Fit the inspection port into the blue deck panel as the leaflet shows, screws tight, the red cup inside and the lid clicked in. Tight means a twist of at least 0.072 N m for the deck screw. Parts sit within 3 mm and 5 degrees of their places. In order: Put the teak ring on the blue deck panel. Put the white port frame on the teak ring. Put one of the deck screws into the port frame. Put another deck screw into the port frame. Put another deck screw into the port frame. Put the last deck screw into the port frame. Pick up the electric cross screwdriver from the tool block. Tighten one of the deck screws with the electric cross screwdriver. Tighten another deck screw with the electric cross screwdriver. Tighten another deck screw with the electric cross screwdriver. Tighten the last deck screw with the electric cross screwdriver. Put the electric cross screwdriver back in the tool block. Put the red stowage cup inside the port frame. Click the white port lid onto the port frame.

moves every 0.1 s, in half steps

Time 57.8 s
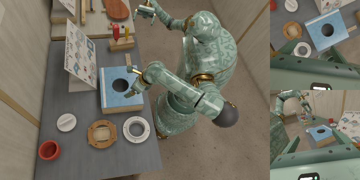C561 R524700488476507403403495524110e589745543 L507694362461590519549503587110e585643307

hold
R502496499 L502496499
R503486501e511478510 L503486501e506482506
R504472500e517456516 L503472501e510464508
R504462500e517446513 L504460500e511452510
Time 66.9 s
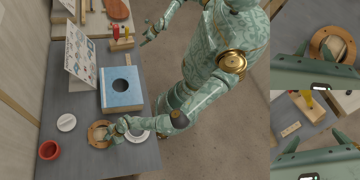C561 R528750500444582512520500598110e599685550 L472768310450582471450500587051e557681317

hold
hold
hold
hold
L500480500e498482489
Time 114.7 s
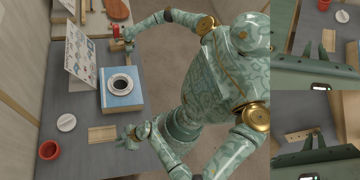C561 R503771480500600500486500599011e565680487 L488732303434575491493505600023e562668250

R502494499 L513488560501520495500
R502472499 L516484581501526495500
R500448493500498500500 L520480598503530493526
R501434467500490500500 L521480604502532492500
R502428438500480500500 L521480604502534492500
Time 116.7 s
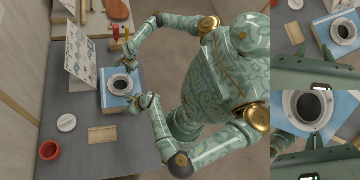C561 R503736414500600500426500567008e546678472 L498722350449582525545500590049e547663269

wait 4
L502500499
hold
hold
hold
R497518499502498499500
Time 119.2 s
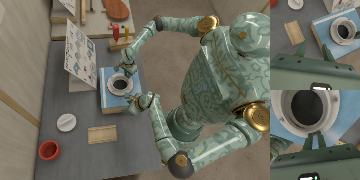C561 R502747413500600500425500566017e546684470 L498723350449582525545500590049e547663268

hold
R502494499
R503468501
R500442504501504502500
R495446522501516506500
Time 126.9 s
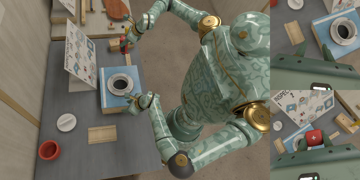C561 R492693433444582512520499598042e558662488 L498723350449582525545500590049e547663269

R520488413498464501500
R521492415498464501500
R521498415500464500500
R522504417500464500500
R522508417500464500500
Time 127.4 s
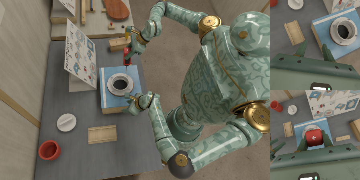C561 R497692409443582492486500599042e549666480 L498723350449582525545500590049e547663269

R524512416500462500500
R524516416500464500500
R521514427500468500500
R518510440499474498500
R512506462497482499500
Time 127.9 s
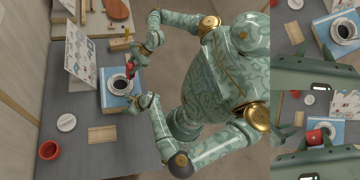C561 R502696388449582475456500590042e541672470 L498723350449582525545500590049e547663269

R505500485
hold
hold
hold
R501508502
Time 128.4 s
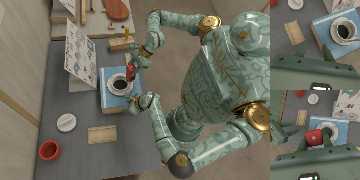C561 R503697386450582473453500588042e541673470 L498723350449582525545500590049e547663269

R500518504
R501516502
R503512501
R502512499
R500516500
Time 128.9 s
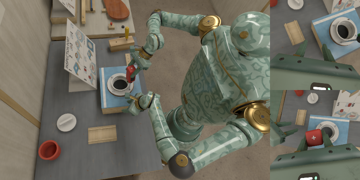C561 R503700387449582473453500588042e543675470 L499722350448582525545500590049e547663269

R500518500502500499500
hold
hold
R497520502
hold
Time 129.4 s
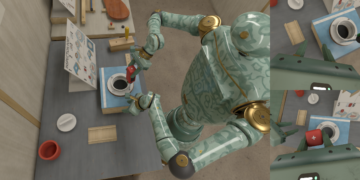C561 R503700386448581472453501588042e543675471 L499723350448582525545500590049e547663269

hold
R498520501
R497520499
R497520502
hold
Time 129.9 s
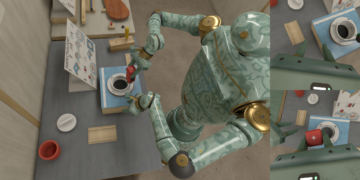C561 R503700387448581472453500588042e543675471 L499722350448582525545500590049e547663269

R498522501
hold
hold
hold
R498522501
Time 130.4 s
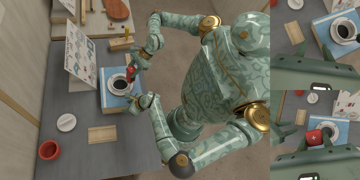C561 R503701387450582473453500588042e543675470 L499722350448582525545500590049e547663269

hold
hold
hold
hold
hold
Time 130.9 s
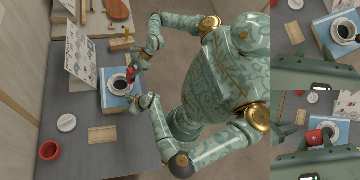C561 R503702386449582472453500588042e543676470 L499722350449582525545500590049e547663269

hold
hold
hold
hold
hold
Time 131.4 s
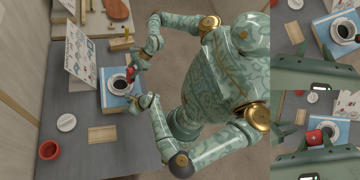C561 R503702386449581472453500588042e543676470 L499722350448582525545500590049e547663269

hold
hold
hold
hold
hold
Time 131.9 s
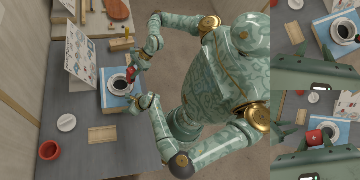C561 R503702386450582472451500587042e543676470 L499722350448582525545500590049e547663269

hold
hold
hold
R499508503501502497500
R499504503502500499500
R499502503502498499500
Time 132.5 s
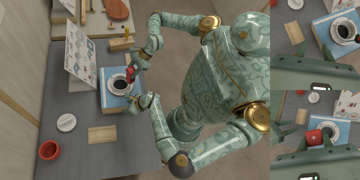C561 R503702386450582471450500587042e544676471 L499723350449582525545500590049e547663269

R501498502502496499500
R501498502
R501494502
R499474503
R491452501
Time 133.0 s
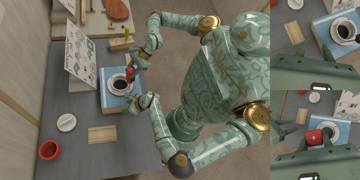C561 R502700387451582471449500586042e543674471 L498723350449582525545500590049e547663269

R464446494500502500500
R432456488500504500500
R414482485500504500500
R412508486499504503500
R429522491499504503500
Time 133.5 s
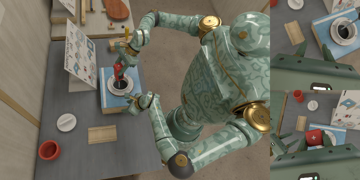C561 R484693384450582472451500587042e536671463 L498723350449582525544500590049e547663269

R452522494
R476512496
R495502499
R503498501500502500500
R503498501
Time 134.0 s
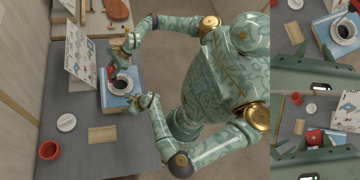C561 R477697383450582473453500588042e535673460 L498723350449582525545500590049e547663269

hold
R500500500
R502508499
R502516496
R502516499
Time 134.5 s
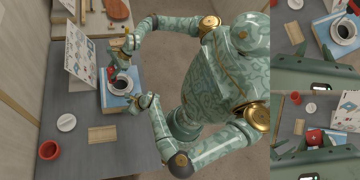C561 R477699382450582473453500588042e535674459 L498723350449582525545500590049e547663269

R502512499
R501512502
R503512501
R503510501
R500510500
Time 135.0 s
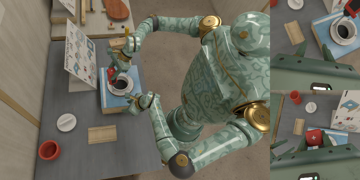C561 R477701382449582473453499588042e536676460 L499722350448582525545500590049e547663269

hold
R500512500
R500512500
hold
hold
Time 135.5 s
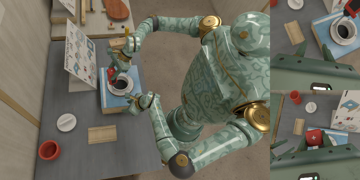C561 R477701382449582473453500588042e536676460 L499723350448582525545500590049e547663269

R500512500
R500514500
hold
hold
hold
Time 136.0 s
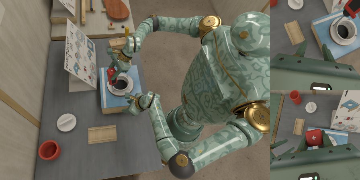C561 R477701382449582473453500588042e536676460 L499722350448582525545500590049e547663269

R500514500
R500514500
hold
hold
hold
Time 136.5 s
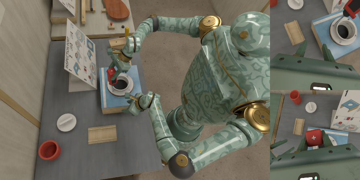C561 R477701382449582473453499588042e536676460 L499722350448582525545500590049e547663269

hold
hold
hold
hold
hold
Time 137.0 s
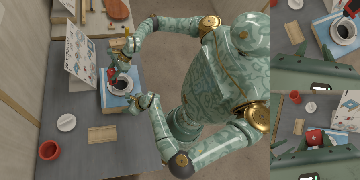C561 R477702382449582473453500588042e536676460 L499722350449582525545500590049e547663269

R500512500
hold
hold
hold
hold
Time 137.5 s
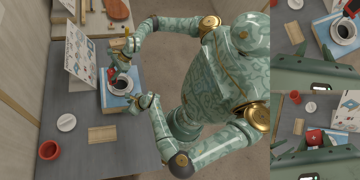C561 R477702382449582473453500588042e536676460 L499722350449582525545500590049e547663269

hold
hold
hold
hold
hold
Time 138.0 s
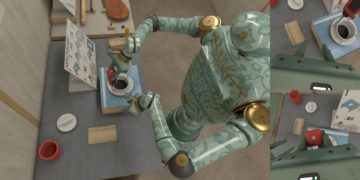C561 R477702382449582473453500588042e536676460 L499723350449582525545500590049e547663269

hold
hold
hold
hold
hold
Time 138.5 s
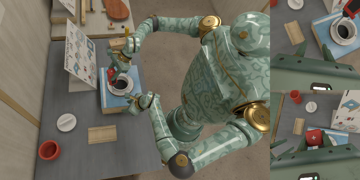C561 R477702382450582473452499588042e536676460 L499723350449582525545500590049e547663269

hold
hold
hold
R499506503499502498500
R498504501499500498500
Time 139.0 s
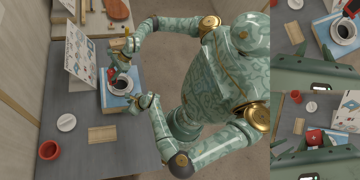C561 R477702382450582472451499587042e536676460 L499723350449582525545500590049e547663269

R500500500500498500500
R502498499500496500500
hold
R501494502
R501474502
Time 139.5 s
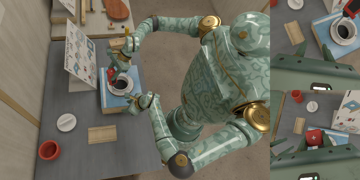C561 R477702382451582471449500586042e536676460 L498723350449582525545500590049e547663269

R501450509
R497442537500502500500
R490452569500504500500
R488482589500504500500
R488510592500504500500e543508556
